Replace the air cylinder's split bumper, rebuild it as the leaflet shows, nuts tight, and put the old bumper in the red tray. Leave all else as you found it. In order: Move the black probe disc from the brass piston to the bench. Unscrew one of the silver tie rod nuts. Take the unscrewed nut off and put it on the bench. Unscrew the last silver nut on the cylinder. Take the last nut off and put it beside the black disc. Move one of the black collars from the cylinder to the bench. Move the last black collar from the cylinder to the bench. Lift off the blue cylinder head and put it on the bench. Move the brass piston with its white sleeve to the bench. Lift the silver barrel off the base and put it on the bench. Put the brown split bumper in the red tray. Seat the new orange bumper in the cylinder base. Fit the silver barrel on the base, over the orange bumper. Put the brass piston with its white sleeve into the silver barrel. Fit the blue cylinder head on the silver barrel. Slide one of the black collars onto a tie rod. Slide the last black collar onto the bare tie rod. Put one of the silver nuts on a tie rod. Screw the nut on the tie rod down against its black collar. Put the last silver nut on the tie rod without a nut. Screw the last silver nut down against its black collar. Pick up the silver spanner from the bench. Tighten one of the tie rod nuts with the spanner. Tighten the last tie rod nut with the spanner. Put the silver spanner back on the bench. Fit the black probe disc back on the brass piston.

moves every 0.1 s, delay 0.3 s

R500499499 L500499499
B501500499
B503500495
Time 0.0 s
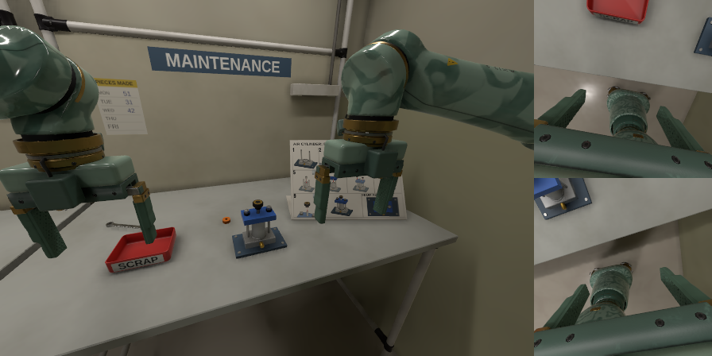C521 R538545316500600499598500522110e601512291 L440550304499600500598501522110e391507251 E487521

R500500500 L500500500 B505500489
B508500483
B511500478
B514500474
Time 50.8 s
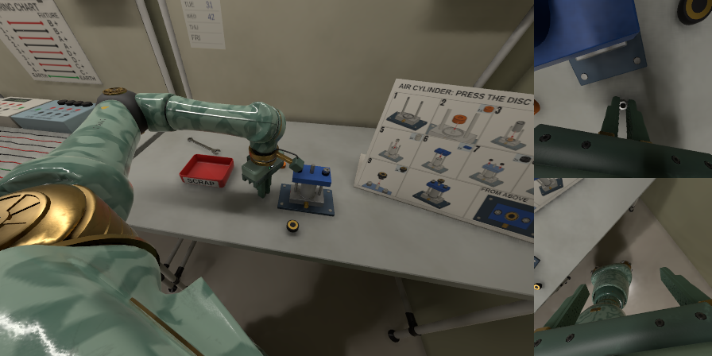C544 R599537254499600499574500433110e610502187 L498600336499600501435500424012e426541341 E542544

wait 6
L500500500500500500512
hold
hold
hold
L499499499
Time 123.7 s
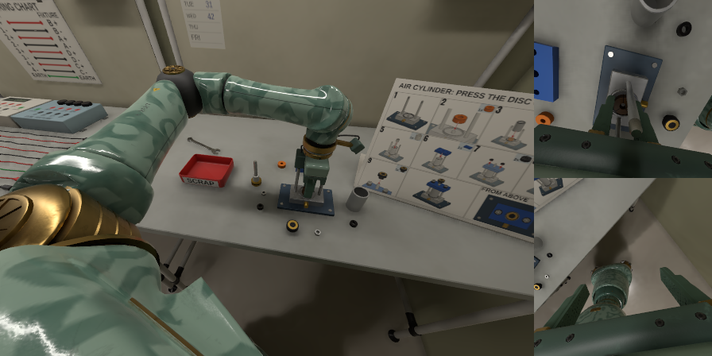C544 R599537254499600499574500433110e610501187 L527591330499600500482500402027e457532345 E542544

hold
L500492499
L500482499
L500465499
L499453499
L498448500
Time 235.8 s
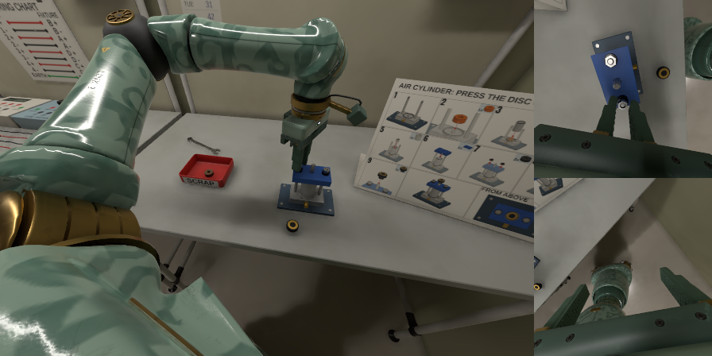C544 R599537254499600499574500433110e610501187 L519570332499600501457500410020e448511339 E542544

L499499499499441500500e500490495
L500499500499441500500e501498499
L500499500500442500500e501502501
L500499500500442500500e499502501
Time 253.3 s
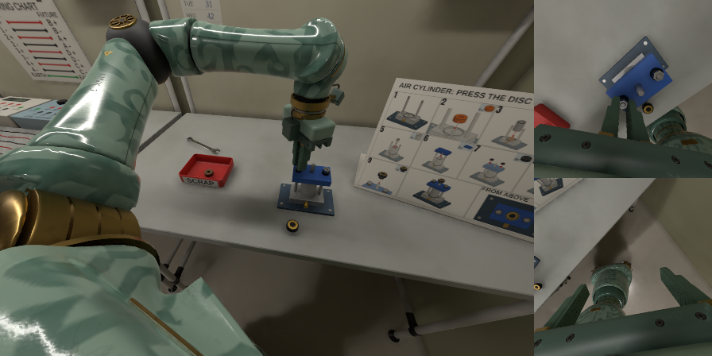C544 R598536254499600499574500433110e610501186 L519570332499600500520501402012e448517342 E542544

L499500500500559500500
L499500500500559500500
L499500500500559500500
L499500500500559500500
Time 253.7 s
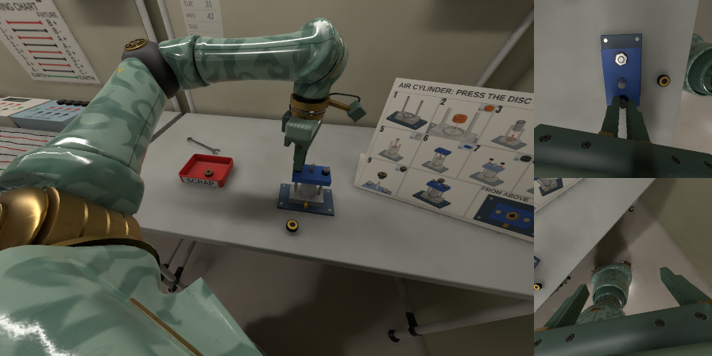C544 R598536254499600499574500433110e609501186 L519570332499600500438500422012e448525343 E542544

L499500500500559500500
L499500500500559500500
L499500500500558500500
L499500500500559500500
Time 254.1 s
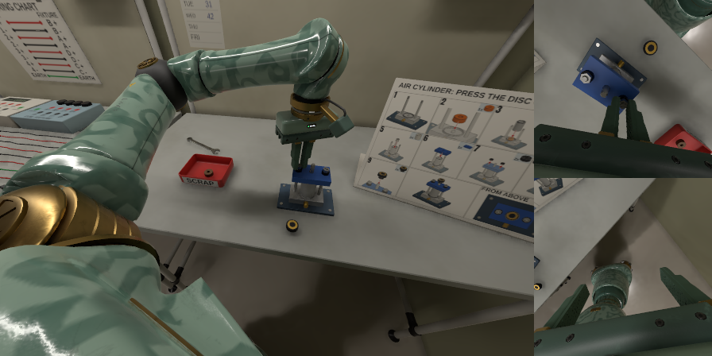C544 R598537254499600499574500433110e609501186 L519570332499600500400499497012e450532345 E542544

L499500500500559500500e501509501
L499500500500559500500e499501500
L498500500500559500500e498498500
L498500500500559500500e499499500
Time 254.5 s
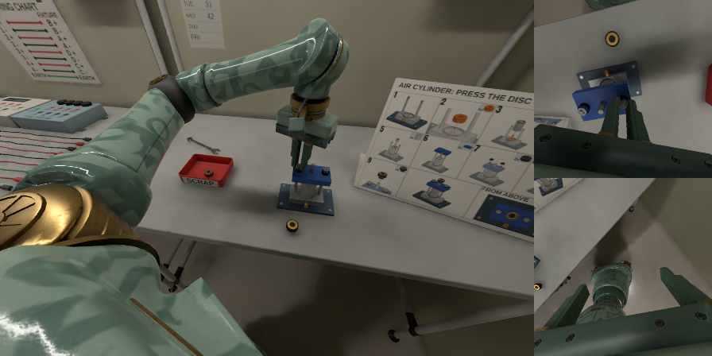C544 R598537254499600499574500433110e609501186 L519570332499600500426499567012e451537345 E542544

L498500500500557500500e499500500
L498500500500539500500
L498500500500516500500e498499500
hold
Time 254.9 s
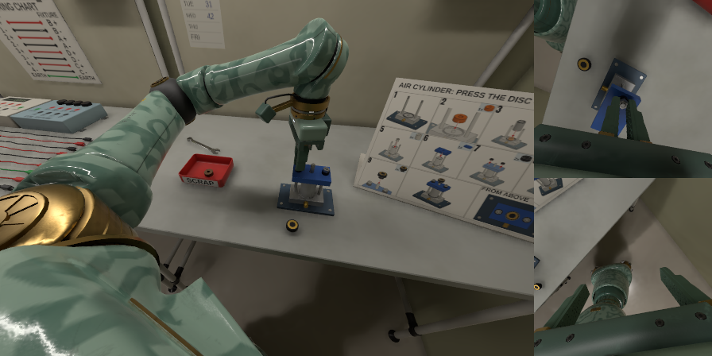C544 R598536254499600499574500433110e609501187 L519570332500600500504500600012e451537345 E542544

hold
L499499500500500500500
hold
hold
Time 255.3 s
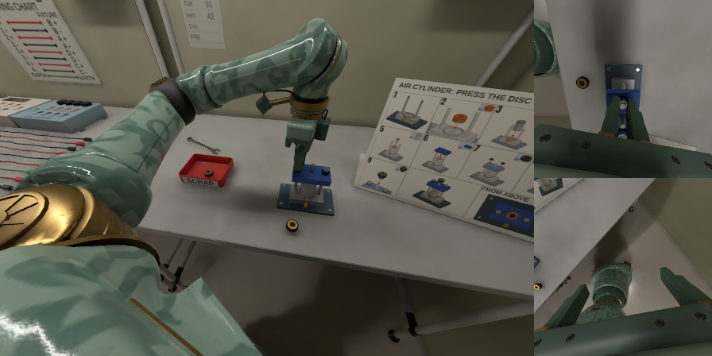C544 R598536254499600499574500433110e609501186 L519570331500600500539500592012e451537345 E542544

hold
L499499500500500500500
hold
hold
hold
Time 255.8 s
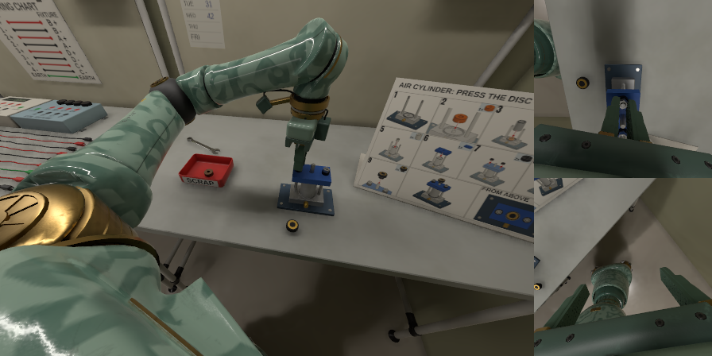C544 R598536254499600499574500433110e609501186 L519570331500600500540500592012e451537345 E542544

hold
L499499500500499500510
L499499500500499500508
hold
L500500499
L500500499500488500500
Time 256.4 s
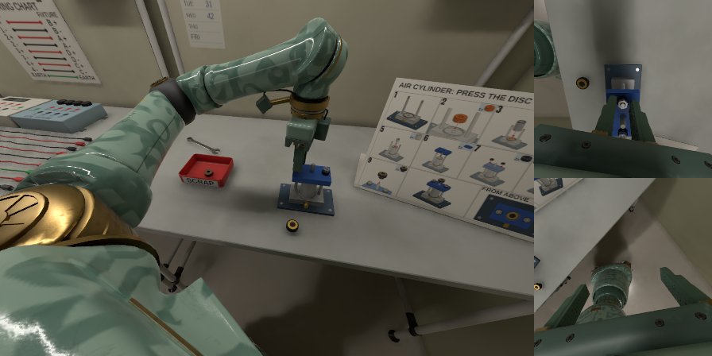C544 R598536254499600499574500433110e610501186 L519570332500600500540500592022e451537345 E542544

L499500499500465501500
L499500500500448501500
L499500500501442500500
L500499500501441500500
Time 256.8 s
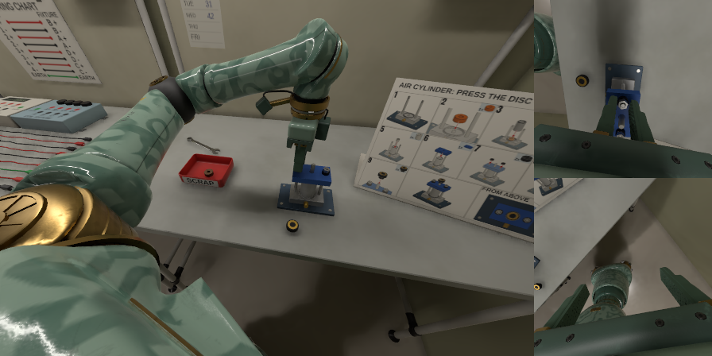C544 R598536254499600499574500433110e609501186 L519570331500600500527500596020e451536345 E542544

L500499499500441500500
L500499499500441499500
L500499499500441499500
L500499499500441500500
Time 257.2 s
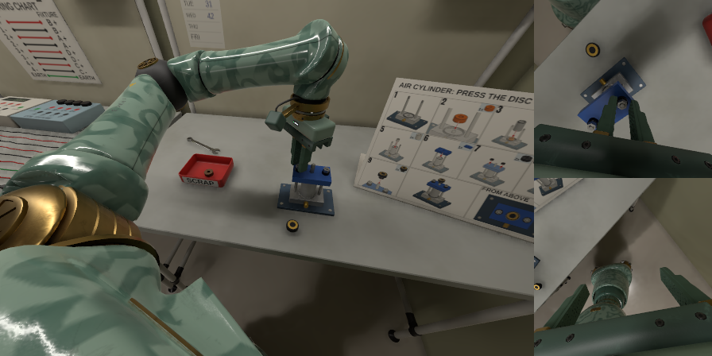C544 R598536254499600499574500433110e610501186 L519571332499600500436499577020e449527344 E542544

L500499500500441500500
L500499500500442500500
L499499499500441500500
L499499499500441500500
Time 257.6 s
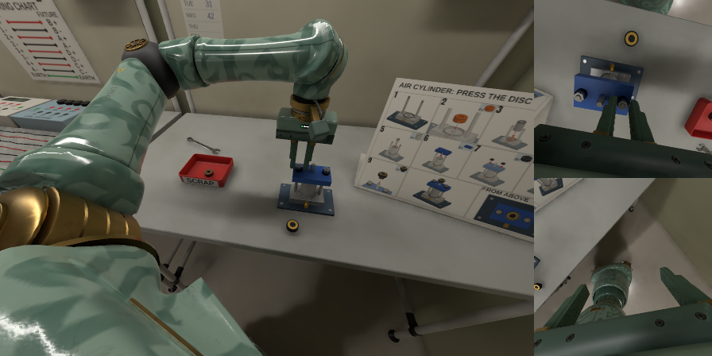C544 R598536254499600499574500433110e609501186 L519571332500600500400500501020e448520342 E542544

L500499499500442500500
L500499500500442500500
L500499500500441500500e500480492
L500499499500441500500
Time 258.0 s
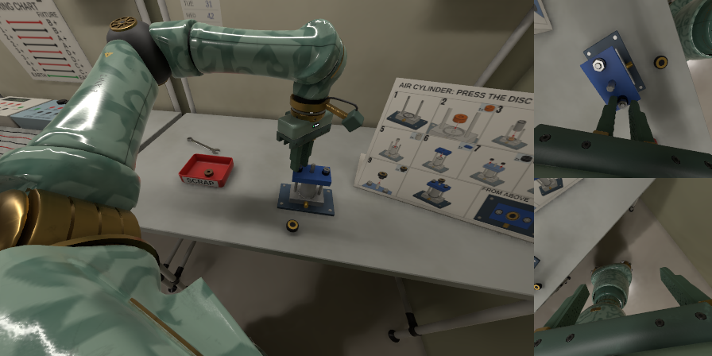C544 R598536254499600499574500433110e610501186 L519571331499600501435500424020e447514340 E542544

L500499499500441500500
L500499500499441500500e501488494
L499499500500441499500e499495497
L499499500500442500500e498498499
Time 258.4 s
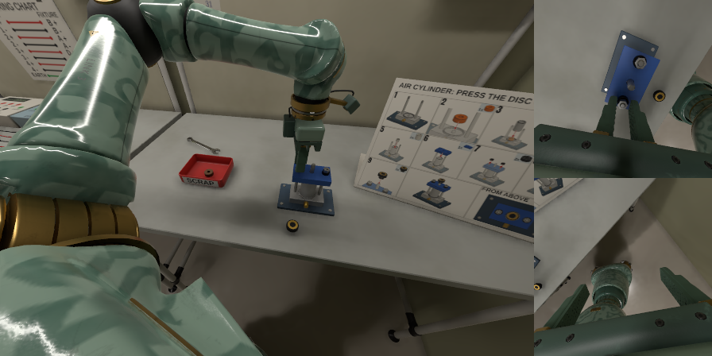C544 R598536254499600499574500433110e610501187 L519571332499600501517501401020e448505337 E542544

L499500499500442500500e500498499
L500500499500441500500e500498499
L500499499500441500500e501500500
L500499500500452500500
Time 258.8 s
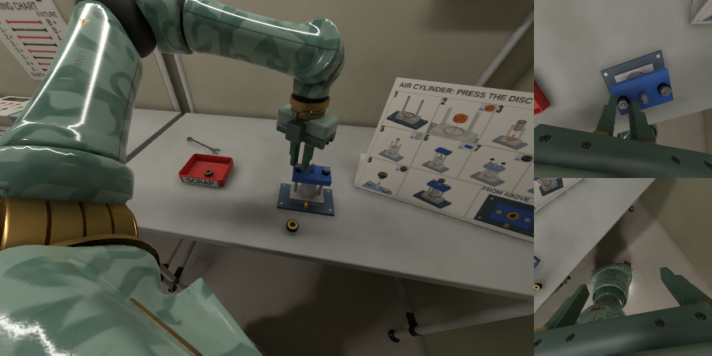C544 R598536254499600499574500433110e610501186 L519570332499600500580501440020e448504336 E542544

L500499500500475499500
hold
L499500499500499500500
hold
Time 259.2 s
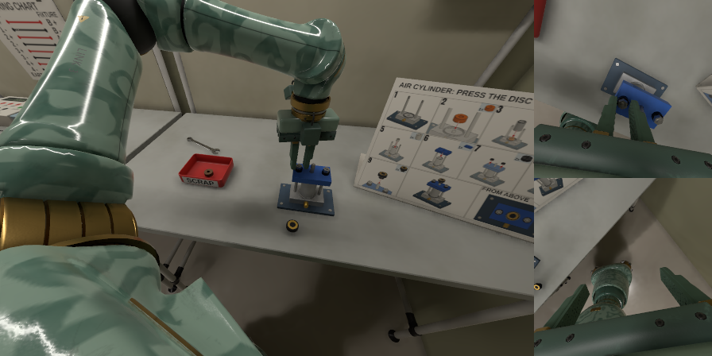C544 R598536254499600499574500433110e610501186 L519570332499600501599500512020e448502335 E542544

hold
L500499500500501500480
hold
hold
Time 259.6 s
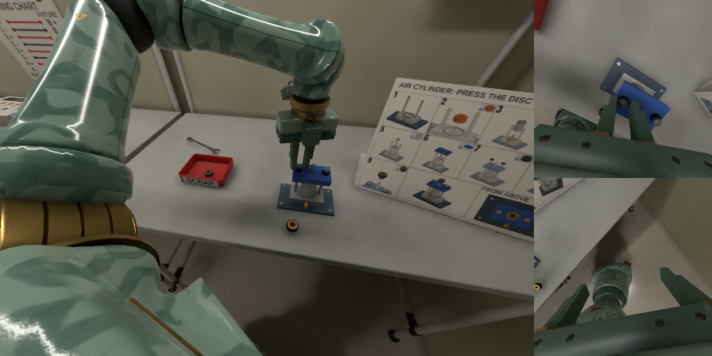C544 R598536254499600499574500433110e609501186 L519570332499600501599501514020e448502335 E542544

hold
L500499500500510500500
L500499500500532500500
L500500500500549500500
L500500500500556500500
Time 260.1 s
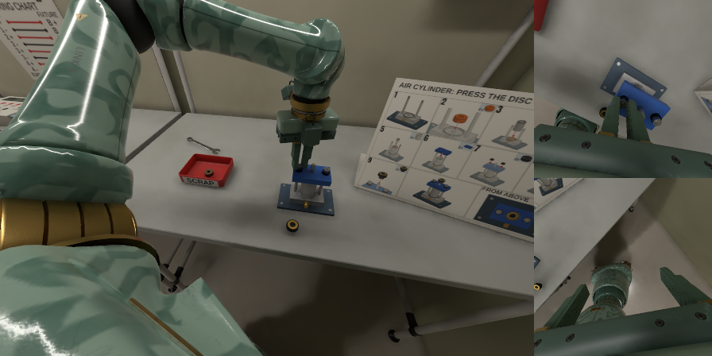C544 R598536254499600499574500433110e610501186 L519570332499600501599501511012e448503335 E542544

L500500500500556500500
L500500500500557500500
L500500500500557500500
L500500500500556500500
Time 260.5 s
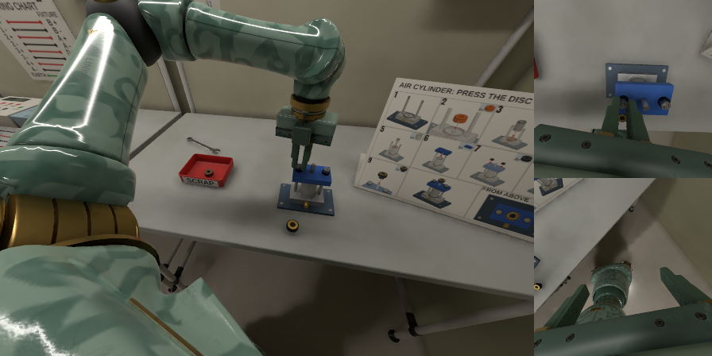C544 R598536254499600499574500433110e610501186 L519570331499600500583501445012e447510339 E542544

L500500500500556500500
L500500500500557500500
L500500500500556500500
L499500500500556500500
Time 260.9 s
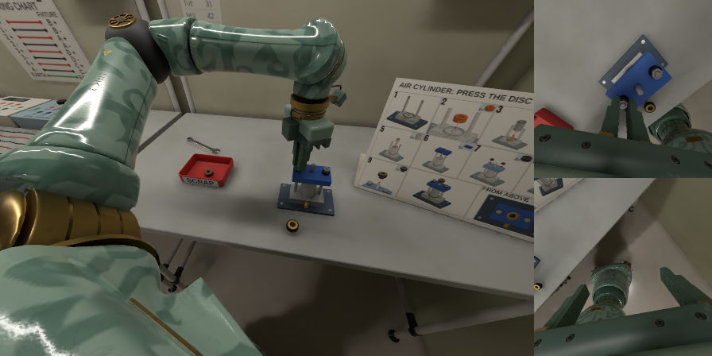C544 R598536254499600499574500433110e610501186 L519570331499600500516501401012e447517341 E542544

L499500500500556500500
L499500500500556500500
L499500500500556500500
L499500500500556500500
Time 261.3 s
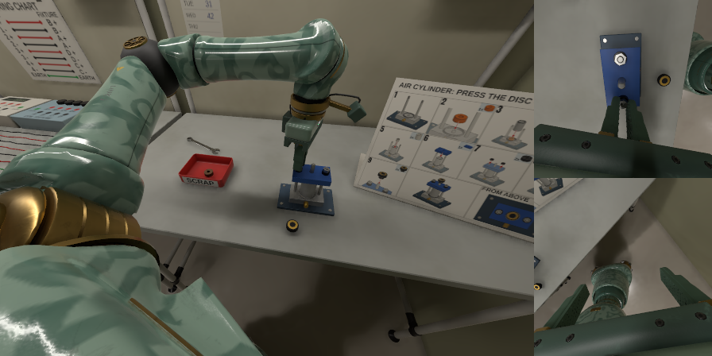C544 R598536254499600499574500433110e609501186 L519571332499600500438500422012e448524343 E542544

L499500500500556500500
L499500500500556500500
L499500500500556500500e505520502
L499500500500556500500
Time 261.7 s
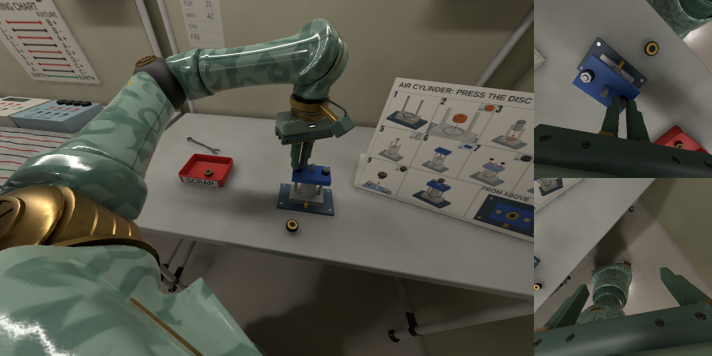C544 R598536254499600499574500433110e609501186 L519571332499600500400499494012e449531345 E542544

L499500500500556500500e503511501
L499500500500556500500e501502500
L498500500500556500500e499500500
L498500500500557500500e499500500
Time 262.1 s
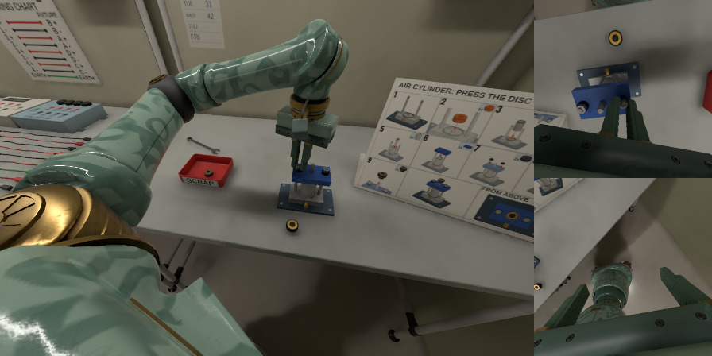C544 R598536254499600499574500433110e609501186 L519571332499600500428499569012e451537345 E542544

L498500500500546500500
L498500500500524500500
hold
hold
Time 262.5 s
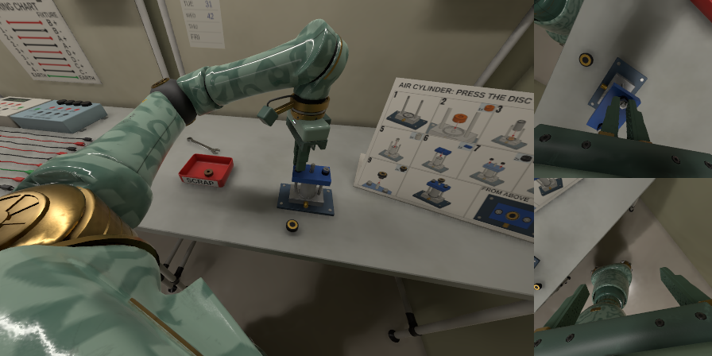C544 R598536254499600499574500433110e609501186 L519570331500600500501500600012e451538345 E542544

L499499500500500500500
hold
hold
hold
L499499500500500500500
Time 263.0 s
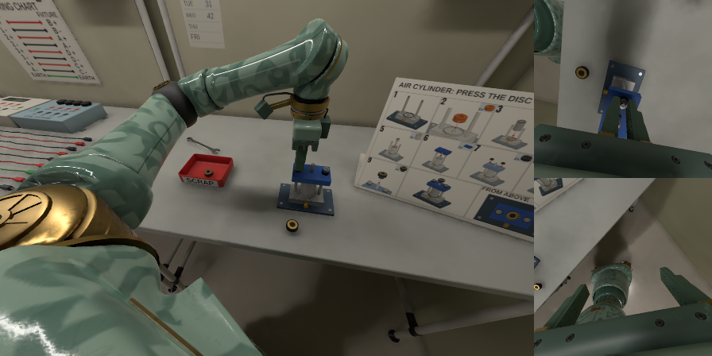C544 R598536254499600499574500433110e609501186 L519570331500600500514500599012e452538345 E542544

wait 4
L499499500500499500520
hold
hold
L500500499
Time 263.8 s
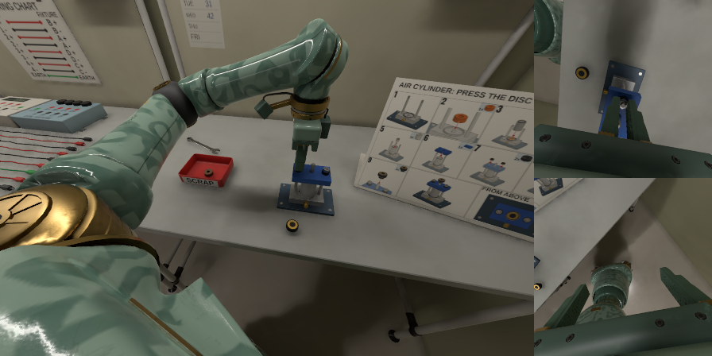C544 R598536254499600499574500433110e609501186 L519570332500600500515500599031e452538345 E542544

L500500499500500500500
hold
L499495500500499500500
L498488500500497500500e498484499
L493484504500487500500e491478498
L486484511500472500500
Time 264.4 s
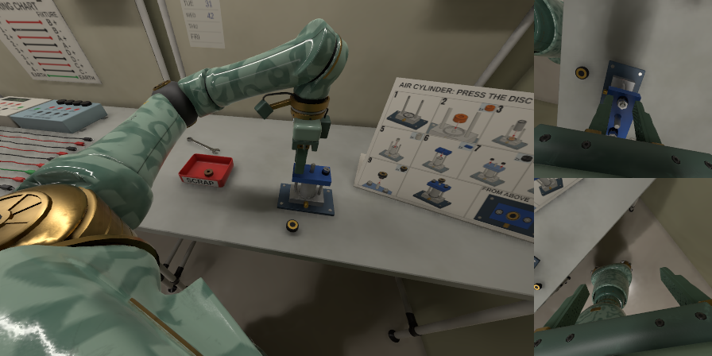C544 R598536254499600499574500433110e609501186 L519570331500600500514500599032e452538345 E542544

L480491516500460500500
L477501519500453500500
L476508520500450500500
L476509519500450500500
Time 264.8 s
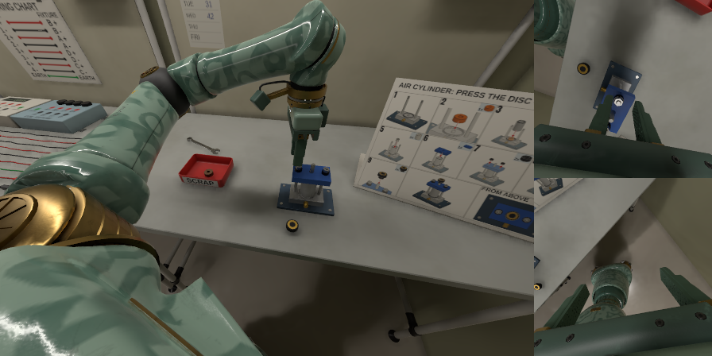C544 R598536254499600499574500433110e610501187 L515565335500600500486500599032e445530344 E542544

L476509519500450500500
L476509520500450500500
L476510520500450500500
L477509519500450500500
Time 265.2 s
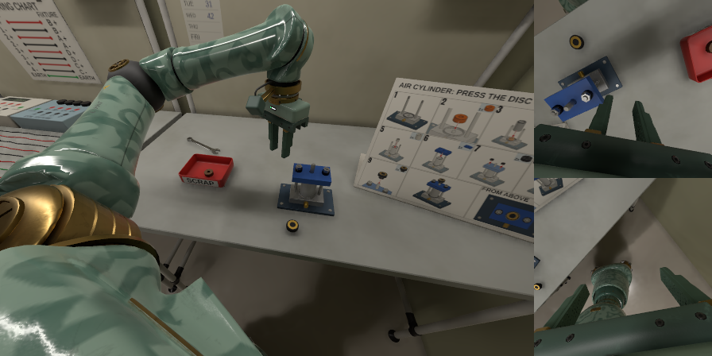C544 R598536254499600499574500433110e610501186 L507567342500600500429500571032e436529343 E542544

L477509519500450500500
L476509519500450501500
L476510520500450501500
L476510520500450500500
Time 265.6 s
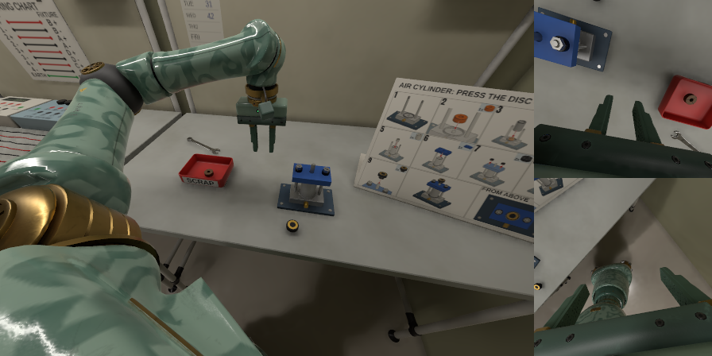C544 R598536254499600499574500433110e610501186 L497572351500600500400500504032e426530340 E542544

L476509519500450500500
L476509519500450500500
L476509520500450500500
L476510520500450500500
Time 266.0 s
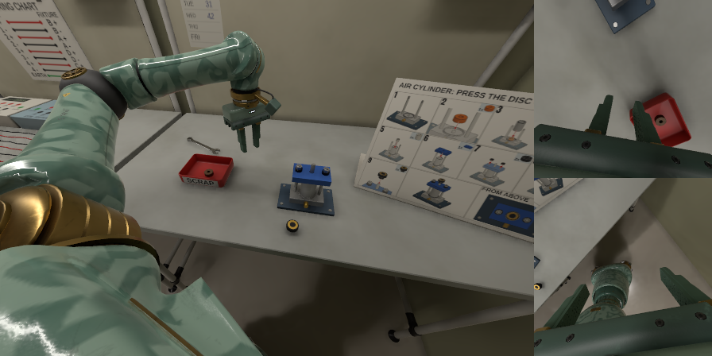C544 R598536254499600499574500433110e610501186 L485577361500600500431500428032e417532336 E542544

L477510519500450500500
L476510519500450500500
L476509519500450500500
L476509520500450500500
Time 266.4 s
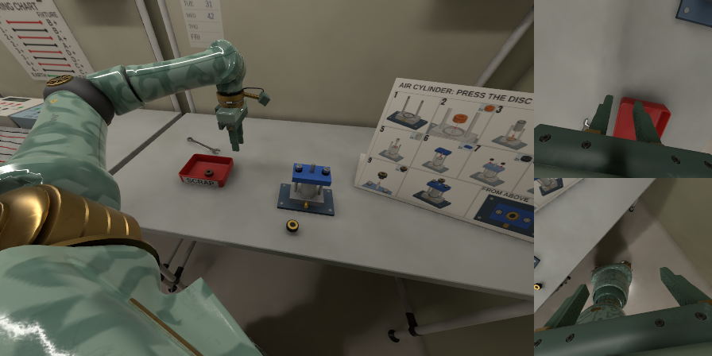C544 R598536254499600499574500433110e610501186 L476581369500600500498500400032e411534334 E542544

L476509520500450500500
L476509519500450500500
L476510519500450500500
L476510519500450500500
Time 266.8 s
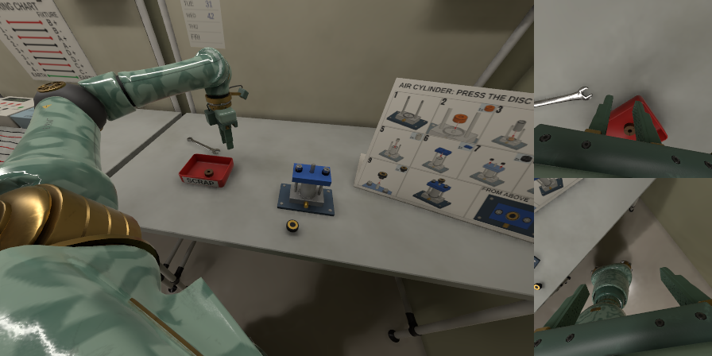C544 R598536254499600499574500433110e610501186 L466585378500600500566500425032e409536332 E542544

L477509519500450500500
L476509520500450500500e500498501
L476509520500450500500e501497501
L477509520501450500500
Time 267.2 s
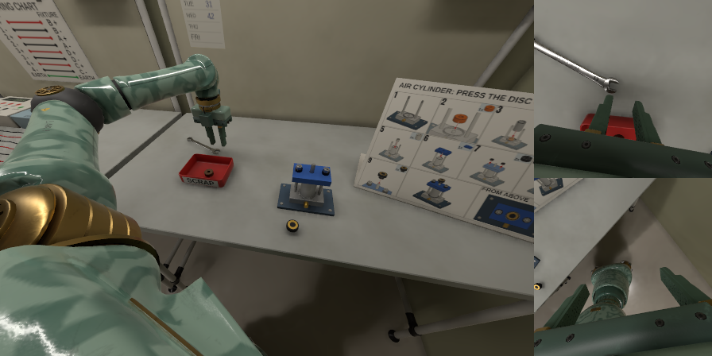C544 R598536254499600499574500433110e610501186 L455590386500600500599500490032e408537331 E542544

L479508517501455500500
L483506513500464500500
L489504509500476500500
L495502504
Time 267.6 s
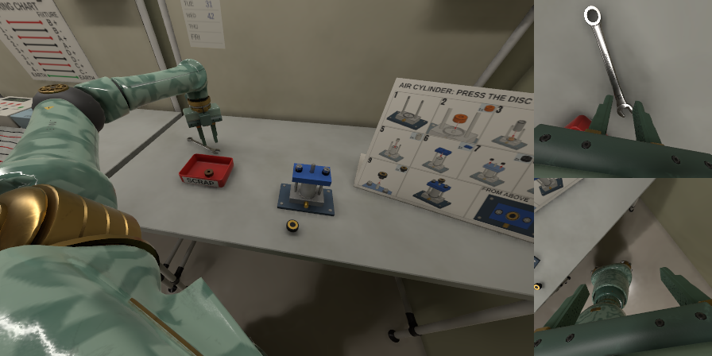C544 R598536254499600499574500433110e610501186 L446594395500600500580500559032e409537332 E542544

L499500501501498500500
L500499499
hold
L500499500500500500500
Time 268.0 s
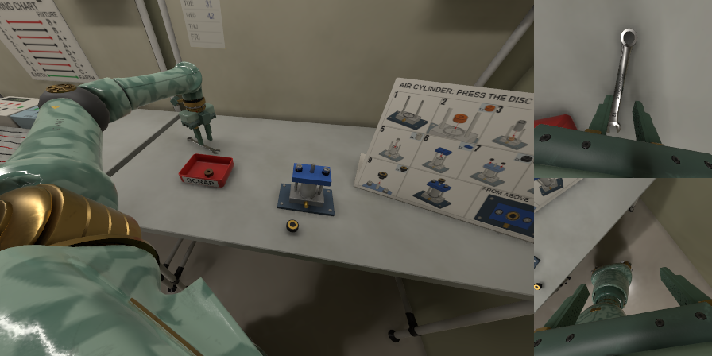C544 R598536254499600499574500433110e610501186 L441595398500600500560500580032e410537333 E542544

hold
hold
L497500497
L496500495
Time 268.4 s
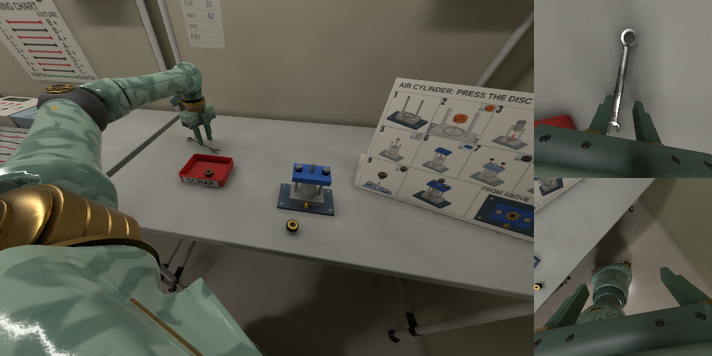C544 R598536254499600499574500433110e610501186 L442595398500600501560500580032e410537333 E542544

L497499496
L499499498
hold
hold
